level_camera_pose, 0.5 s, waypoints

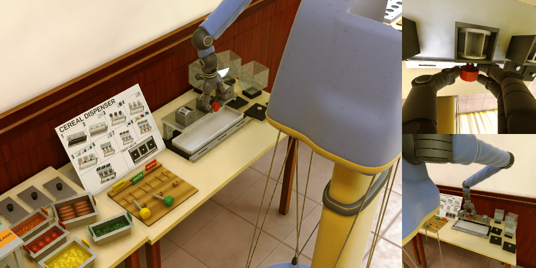R 76 1345 2002, 13 98 14, 61 -19 77, 33, tips 0 -28 176, 15 26 178, -15 28 178. Base. Camera 1522, 1 60 80, 100 -1 0
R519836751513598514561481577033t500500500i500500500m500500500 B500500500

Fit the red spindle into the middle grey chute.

R519836751502600501562498578018t500519494i500485495m500485495
